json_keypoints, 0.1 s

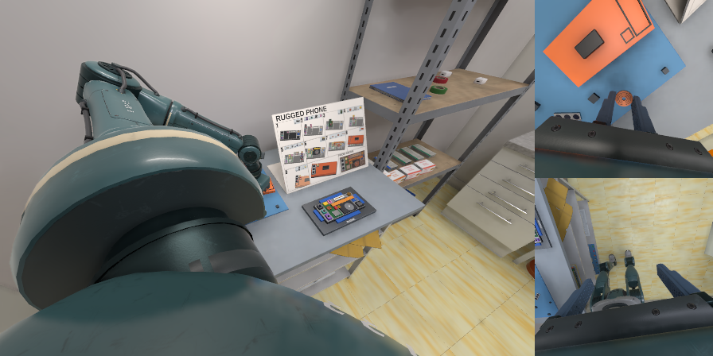R 327 -130 370, 0 0 -100, 0 -100 0, 110. L 258 465 58, 0 0 -100, 41 -91 0, 28. Base. Head 58 43. Camera 72 70 563, 39 62 -68, 85 -53 0
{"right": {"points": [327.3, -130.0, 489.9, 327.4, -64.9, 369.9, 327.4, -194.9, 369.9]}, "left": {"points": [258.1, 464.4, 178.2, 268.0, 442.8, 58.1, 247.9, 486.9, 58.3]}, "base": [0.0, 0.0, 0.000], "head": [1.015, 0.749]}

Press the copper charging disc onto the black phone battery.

{"right": {"points": [327.9, -130.0, 489.6, 327.9, -65.0, 369.6, 327.9, -195.0, 369.6]}, "left": {"points": [307.1, 433.2, 191.0, 312.1, 425.0, 71.0, 301.7, 442.1, 71.1]}, "base": [-0.1, 0.0, 0.000]}
